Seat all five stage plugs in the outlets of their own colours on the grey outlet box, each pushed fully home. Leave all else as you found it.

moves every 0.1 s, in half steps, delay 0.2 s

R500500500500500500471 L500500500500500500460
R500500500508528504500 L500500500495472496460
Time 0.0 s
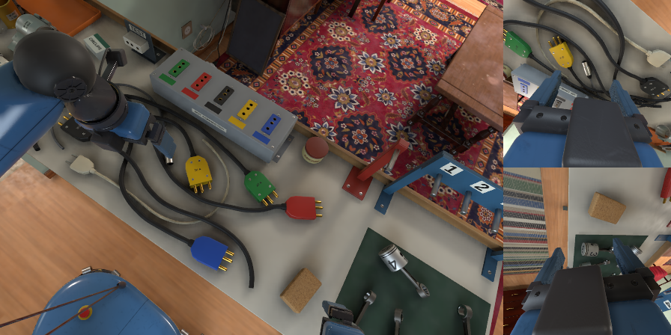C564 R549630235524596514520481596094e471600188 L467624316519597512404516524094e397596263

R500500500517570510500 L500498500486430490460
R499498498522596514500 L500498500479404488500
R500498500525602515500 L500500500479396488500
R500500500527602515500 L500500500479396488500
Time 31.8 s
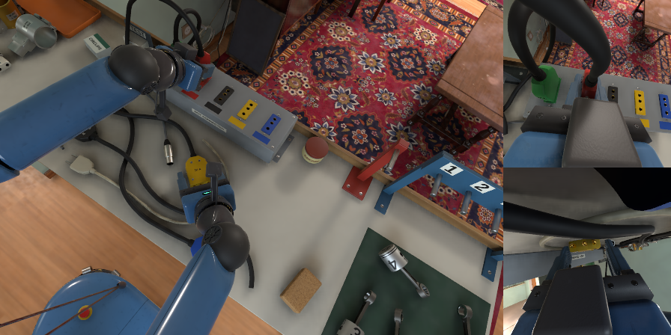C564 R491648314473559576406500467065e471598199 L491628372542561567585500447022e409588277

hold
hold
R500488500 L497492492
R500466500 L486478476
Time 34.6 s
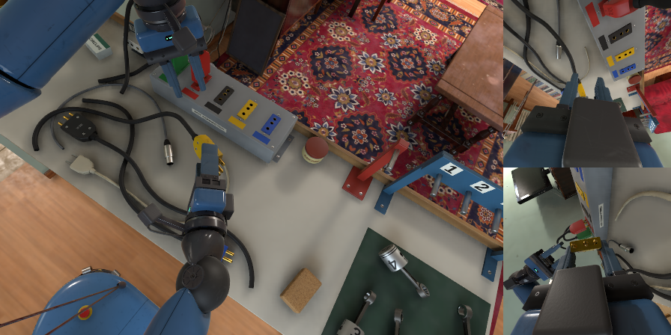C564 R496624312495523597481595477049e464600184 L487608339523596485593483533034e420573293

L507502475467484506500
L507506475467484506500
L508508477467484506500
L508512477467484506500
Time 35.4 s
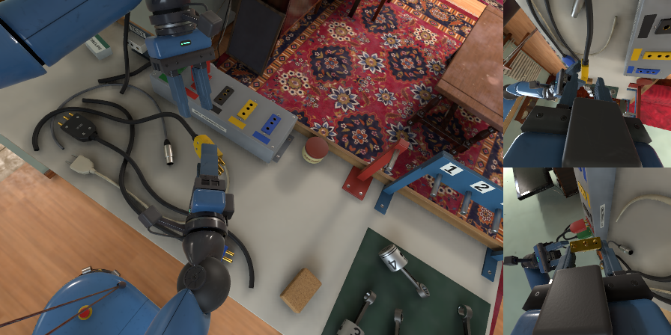C564 R496624313494521598485596478049e464600184 L490612328525578443581516557034e423564301

hold
L499500498500500500500
hold
hold
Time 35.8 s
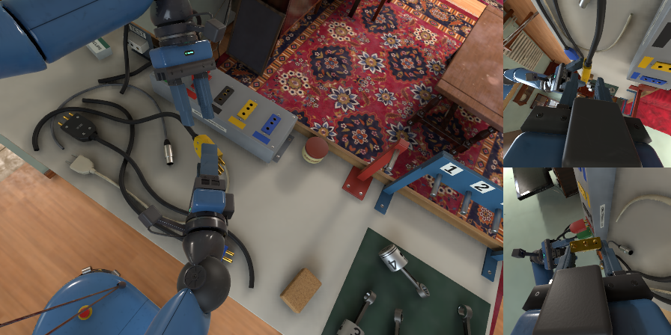C564 R496624313494521597485596478049e464600184 L491615326527571435577525559034e424560303

L506514484
L512532468501502502500
L516544457
R501498497 L516546457
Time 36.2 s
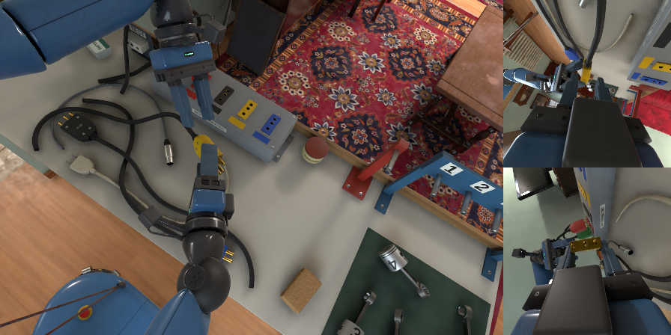C564 R496624313494521598485596478049e464600184 L492616324527571435577525559034e425561302

L514540461
L509528472
L504516485
hold
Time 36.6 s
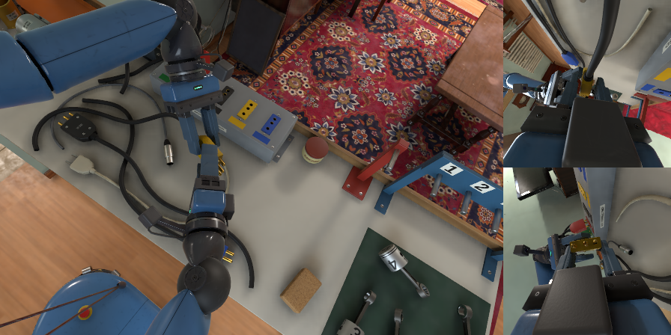C564 R496624312494521598485596478049e464600184 L495625315526572435577525558034e426565298

hold
L500498500500500500474
hold
hold
hold
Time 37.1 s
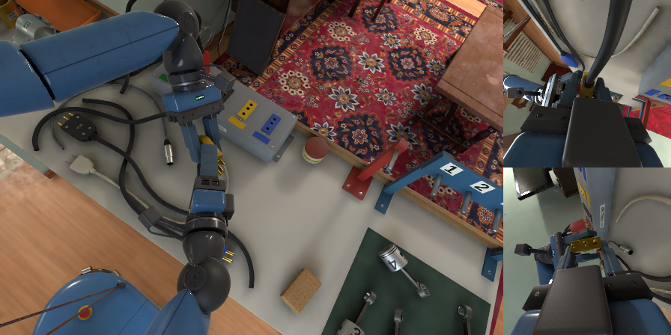C564 R496624312494521598485596478049e464600184 L496628313526572435577525558034e426565297

hold
hold
hold
hold
R499498498500500500519
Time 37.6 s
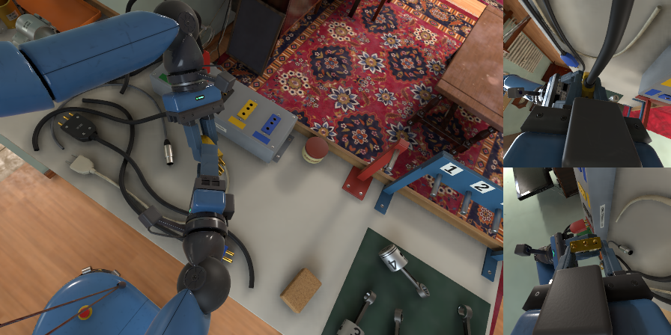C564 R496624312495521598485596478049e464600184 L496627313526572435577525558022e426565296

hold
hold
hold
R500500500
hold
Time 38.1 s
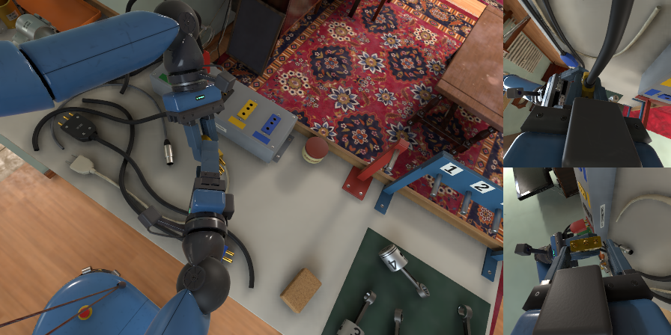C564 R496623312495522598485596478068e464600184 L496627313526572435577525558022e426565297

R500498486
R500492461
R500488444499494498500 L499492503507504500500
R502486440498486497500 L498482508520512498500
R505490451495478496500 L499478513529518497500
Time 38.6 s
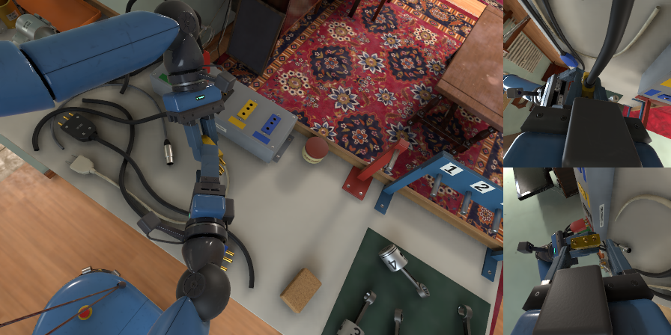C564 R496623310495522597485596478068e462600181 L496628314526572435577525558022e426565297

R506494467492470496500 L500480514532520497500
R511496480491466497500 L503482518532522497500
R514500488489464495500 L505488521532520497500
R514502493491464494500 L508490521532520497500
